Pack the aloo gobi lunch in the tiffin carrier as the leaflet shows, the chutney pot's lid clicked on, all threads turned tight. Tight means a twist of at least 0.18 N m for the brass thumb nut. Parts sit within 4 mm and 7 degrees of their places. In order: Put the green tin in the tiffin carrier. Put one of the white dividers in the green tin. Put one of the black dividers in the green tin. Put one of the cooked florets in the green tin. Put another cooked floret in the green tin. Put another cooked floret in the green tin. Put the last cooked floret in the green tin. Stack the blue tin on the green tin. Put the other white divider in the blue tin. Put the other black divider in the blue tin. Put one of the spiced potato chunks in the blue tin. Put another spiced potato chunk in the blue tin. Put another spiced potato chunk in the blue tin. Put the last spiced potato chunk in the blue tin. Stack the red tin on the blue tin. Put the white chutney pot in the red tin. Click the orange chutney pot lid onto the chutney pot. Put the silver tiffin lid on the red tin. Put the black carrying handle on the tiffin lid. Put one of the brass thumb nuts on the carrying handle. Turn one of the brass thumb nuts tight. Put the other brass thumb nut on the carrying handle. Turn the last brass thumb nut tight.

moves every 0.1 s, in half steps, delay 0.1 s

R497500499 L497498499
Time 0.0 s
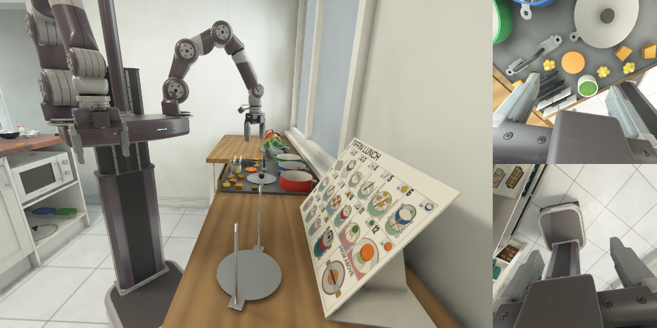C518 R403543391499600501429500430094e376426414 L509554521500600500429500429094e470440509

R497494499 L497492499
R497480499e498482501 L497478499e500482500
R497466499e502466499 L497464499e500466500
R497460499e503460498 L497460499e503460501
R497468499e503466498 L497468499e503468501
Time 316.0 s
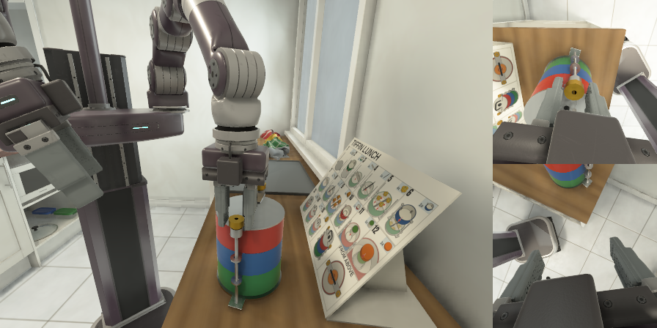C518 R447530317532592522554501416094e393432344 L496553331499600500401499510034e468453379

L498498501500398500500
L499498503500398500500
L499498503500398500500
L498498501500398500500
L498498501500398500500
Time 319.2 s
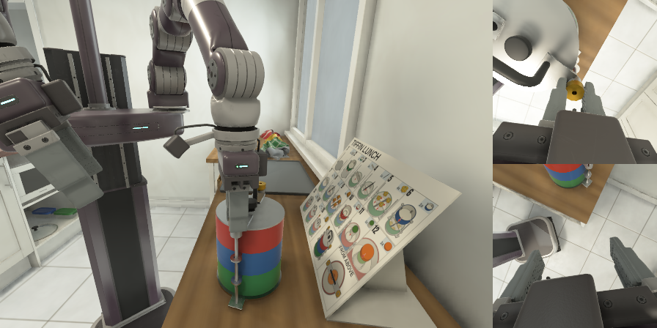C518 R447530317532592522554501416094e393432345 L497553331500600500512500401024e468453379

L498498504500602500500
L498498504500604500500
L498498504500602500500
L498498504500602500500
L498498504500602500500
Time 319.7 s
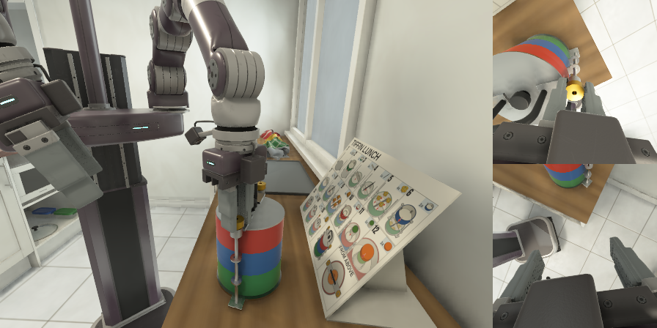C518 R447530317532592522554501416094e393432345 L497553331500600500425500434024e468453379

L498498504500604500500
L498498504502604499500
L498498504502602499500
L498498504502604499500
L498498504502604499500
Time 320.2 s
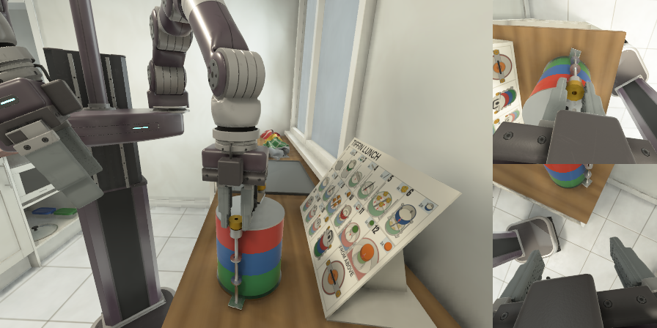C518 R447530317532592522554501416094e393432345 L497553331499600500404500526024e468453379

L498498504502602499500
L498498504502602499500
L498498504502602499500
L498498504500602500500
L498498504500604500500
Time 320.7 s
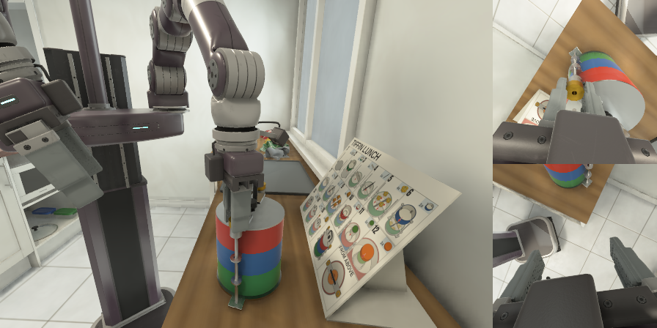C518 R447530317532592522554501416094e393432345 L496553331500600500468500595024e468453379

L499498503500604500500
L499498503500604500500
Re502504499 L499498503500602500500e503496493
L499498503500594500500
L499498503500560500500
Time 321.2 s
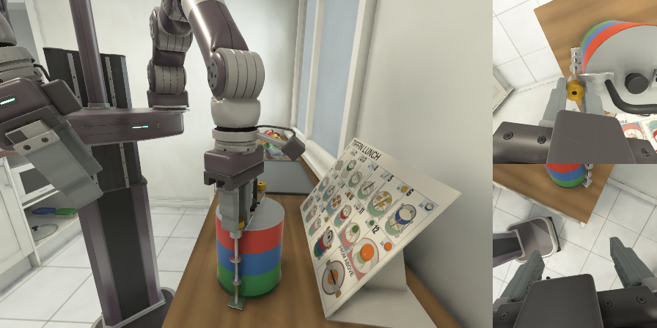C518 R447530317532592522554501416094e393432345 L496553331500600500561500580024e468453378

hold
L499498503500504500500
hold
L499498503500502500510
hold
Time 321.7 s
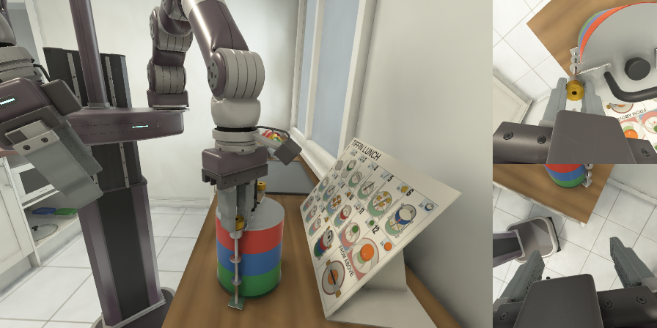C518 R447530317532592522554501416094e393432345 L496553331500600500573500568030e469452378

L498498501500492500500
L498498501500456500500
L497498502500418500500
L498498504500400500500
L499498503500398500500
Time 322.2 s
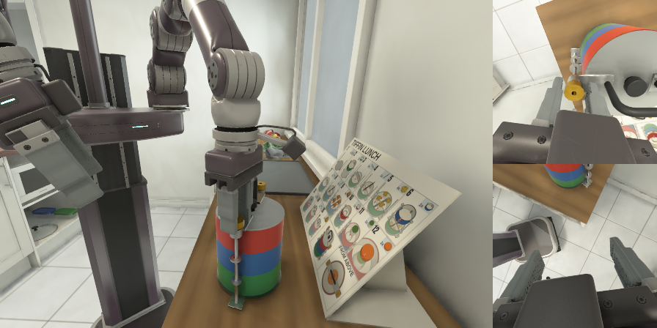C518 R447530317532592522554501416094e393432345 L496553331499600500539500592034e469452378

L498498501500398500500
L498498501502398499500
L498498501502396499500
L498498501500396500500
L499498503500396500500
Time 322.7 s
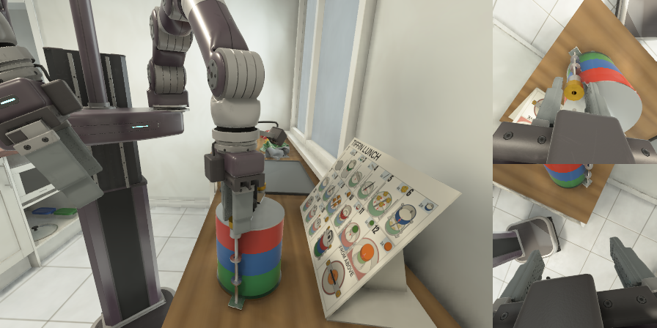C518 R447530317532592522554501416094e393432345 L496553331500600501445499584034e468453378

L499498503500398500500
L498498501500398500500
L498498501500396500500
L498498501500396500500
L499498503500400500500
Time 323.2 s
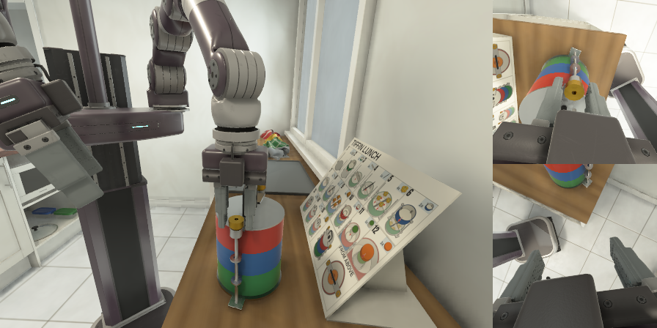C518 R447530317532592522554501416094e393432345 L496553331499600500400499501034e469453378

L498498504500398500500
L497498502500398500500
L498498501500398500500
L498498501500398500500
L499498503500398500500
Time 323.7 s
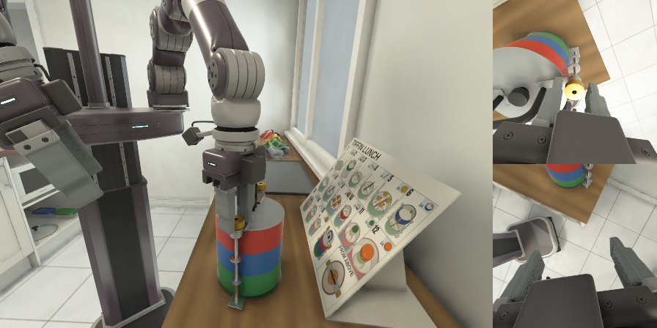C518 R447530317532592522554501416094e393432345 L496553331499600500444500417034e469452378

L499498503499398498500
L499498503499398498500
L498498501500398500500
L498498501500398500500
L498498501500406500500
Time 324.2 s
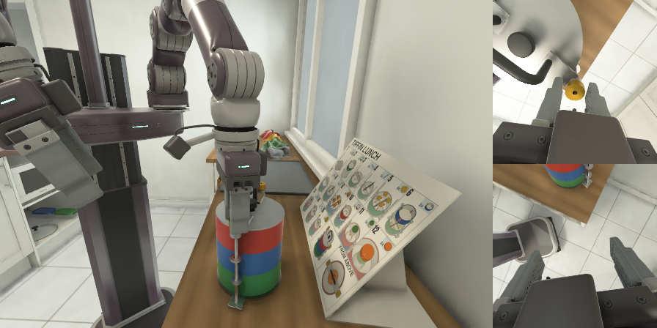C518 R447530317532592522554501416094e393432345 L496553331500600500537500407034e468452378

L498498501500440500500
hold
hold
L499498503499500498466
hold
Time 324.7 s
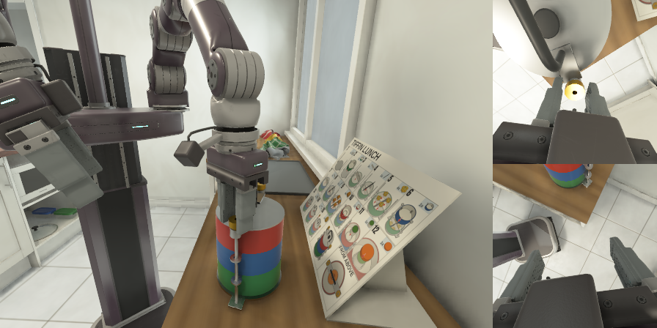C518 R447530317532592522554501416094e393432345 L496553331500600500568500426031e468453378

hold
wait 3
L498498504500542500504
L498498504500584500500
L498498504500598500500
L498498504500600500500
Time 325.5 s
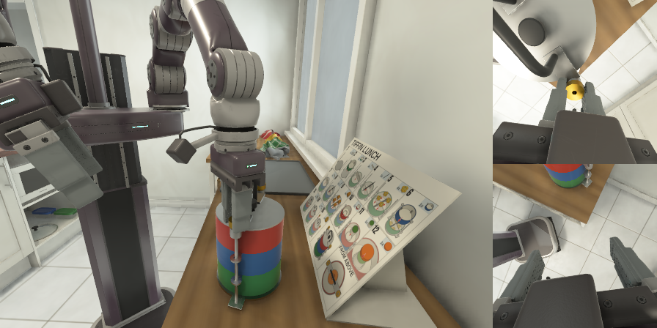C518 R447530317532592522554501416094e393432345 L496553331500600500542500409024e468452378

L498498504501600502500
L498498504501600502500
L498498504500598500500
L498498504500598500500
L498498504500598500500
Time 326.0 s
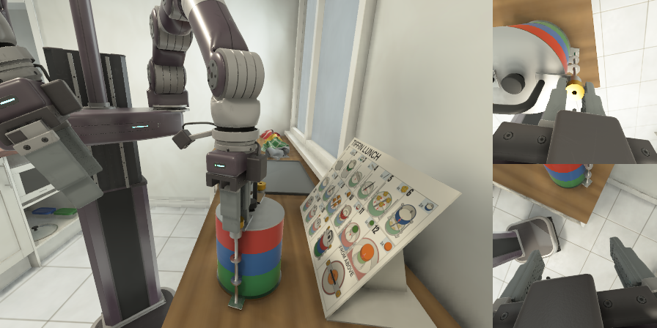C518 R447530317532592522554501416094e393432345 L496553331500600500452500412024e468452379

L498498504500600500500
L499498503500600500500
L499498503500600500500
L499498503502600499500
L499498503502600499500
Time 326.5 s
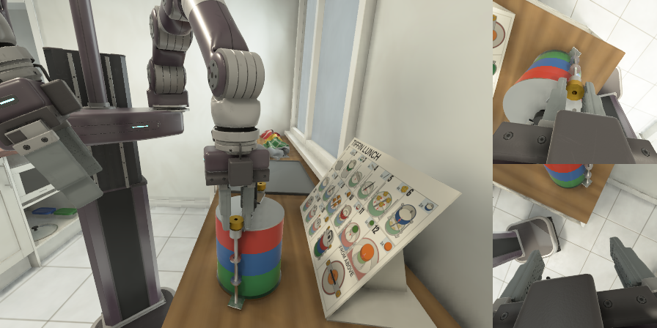C518 R447530317533592522554501416094e393432345 L496553331499600500401499487024e469452379

L499498503500600500500
L499498503500600500500
L499498503500600500504
L498498501500596500504
L497498502500560500500
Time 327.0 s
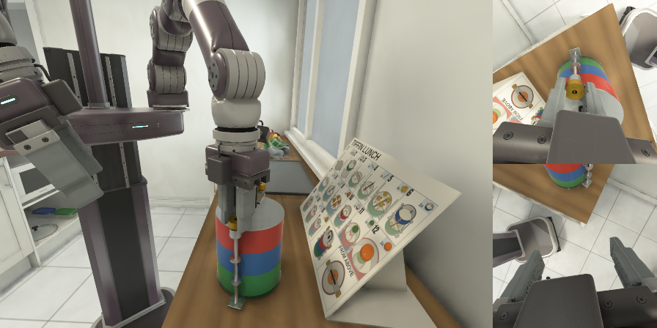C518 R447530317532592522554501416094e393432345 L497553331499600501430499572027e469453378

L497498502
L497498502500502500504
L497498502500500500500
hold
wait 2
L497498502500528500504
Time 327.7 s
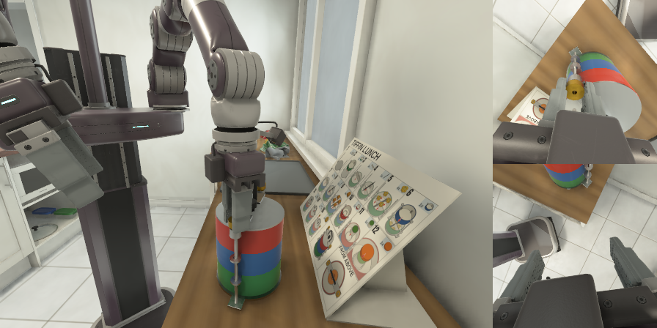C518 R447530317532592522554501416094e393432345 L497553331500600501452499588025e468453378

L497498502500552500500
L499498503500540500500
L499498503500516500504
hold
hold
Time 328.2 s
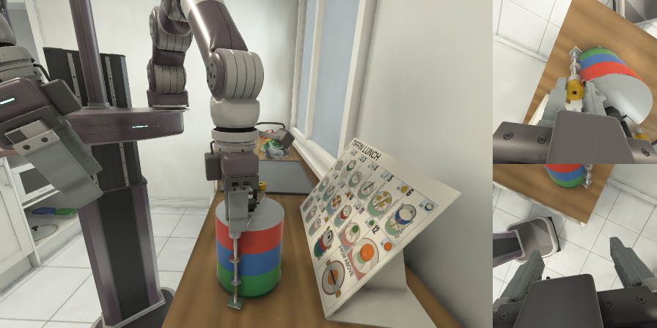C518 R447530317533592522554501416094e393432345 L496553331500600501475499597025e468453378

hold
hold
L499498503500502500510
L499498503500502500509
hold
hold
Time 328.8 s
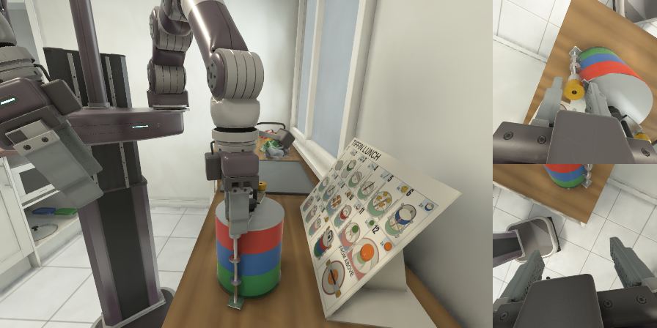C518 R447530317532592522554501416094e393432345 L496553331500600501475499597034e468453378

L498480501
L498450501
L492424506
L478410515
L459420528500500500536
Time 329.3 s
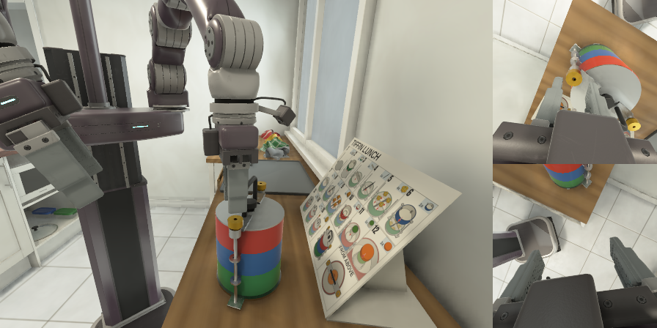C518 R447530317532592522554501416094e393432345 L495542332500600500476500597034e467447381

L435446544
L421464554
L418474553
L428482547
L450488534
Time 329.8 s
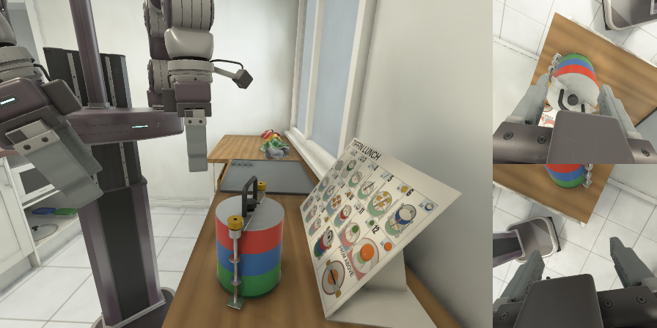C518 R447530317532592522554501416094e393432344 L477529343501600500476501597070e455429392

L471492522
L488496511
hold
hold
hold
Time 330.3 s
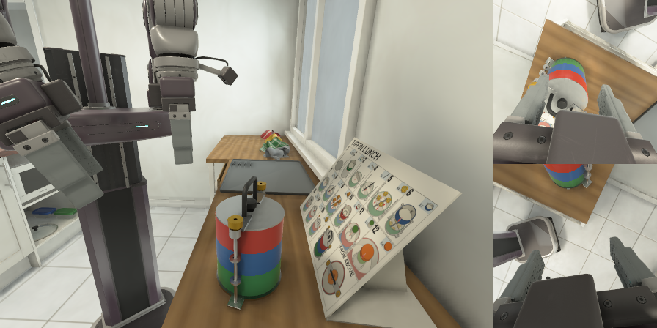C518 R447530317532592522554501416094e393432344 L472528347500600500476500597070e451426396

hold
hold
hold
hold
hold
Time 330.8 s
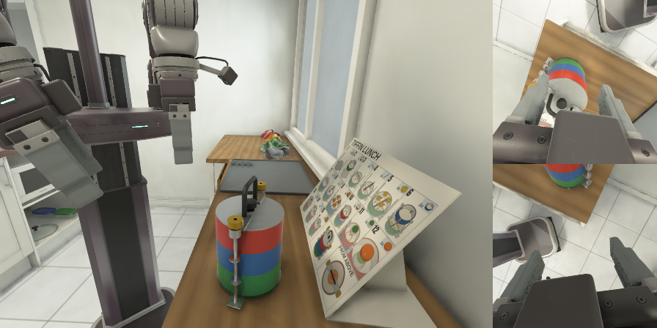C518 R447530317532592522554501416094e393432344 L472528347500600501476499597070e451426396

hold
hold
hold
hold
hold
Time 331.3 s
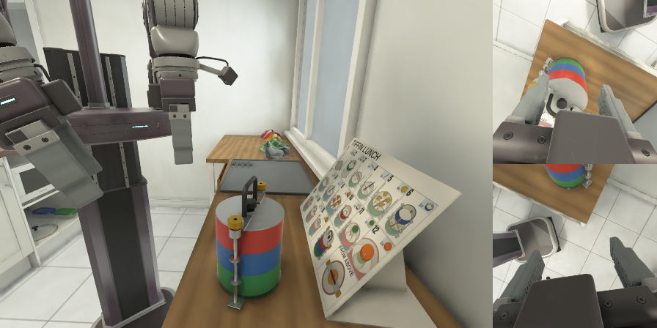C518 R447530317532592522554501416094e393432344 L472528347500600501476499597070e451426396

done
